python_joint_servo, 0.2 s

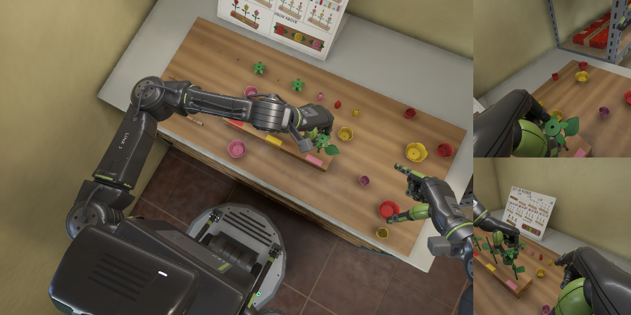R joints 83 88 -65 107 122 -62 9, 419 -318 277, -9 53 -84, 95 30 8, 72, tips 15 -12 123, 16 105 124, 6 44 74, -10 40 66, -22 39 60. L joints 84 14 -78 94 64 -64 64, 484 -124 179, -17 -32 -93, -90 43 1, 2, tips 14 -32 124, 16 -56 126, 6 -44 68, -10 -41 61, -21 -40 55. Torso joints 379. Base. Camera 231 -142 1017, 12 22 -97, 49 -86 -14
right.servo_j([1.445, 1.537, -1.140, 1.865, 2.122, -1.091, 0.160])
right.gripper.move(0.072)
right.move_thumb(0.015, -0.012, 0.123)
right.move_index(0.016, 0.105, 0.124)
right.move_middle(0.006, 0.044, 0.074)
right.move_ring(-0.010, 0.040, 0.066)
right.move_little(-0.022, 0.039, 0.060)
left.servo_j([1.458, 0.245, -1.364, 1.643, 1.124, -1.119, 1.115])
left.gripper.move(0.002)
left.move_thumb(0.014, -0.032, 0.124)
left.move_index(0.016, -0.056, 0.126)
left.move_middle(0.006, -0.044, 0.068)
left.move_ring(-0.010, -0.041, 0.061)
left.move_little(-0.021, -0.040, 0.055)
torso.move(0.379)
base.move(0.000, 0.000, 0.000)

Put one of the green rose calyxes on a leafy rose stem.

right.servo_j([1.441, 1.539, -1.143, 1.867, 2.122, -1.086, 0.156])
right.move_index(0.016, 0.106, 0.124)
right.move_little(-0.021, 0.039, 0.059)
left.servo_j([1.425, 0.249, -1.392, 1.644, 1.087, -1.085, 1.124])
left.gripper.move(0.000)
left.move_thumb(0.015, -0.038, 0.123)
left.move_index(0.017, -0.049, 0.124)
left.move_ring(-0.010, -0.041, 0.060)
torso.move(0.380)
